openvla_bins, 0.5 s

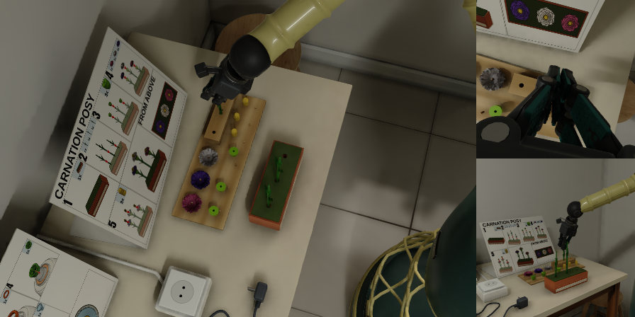R -59 -151 1442, -37 25 90, 28 -89 36, 3. Base. Camera 1382, -4 -40 -92

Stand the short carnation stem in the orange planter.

128 119 105 128 128 128 0 128 128 128
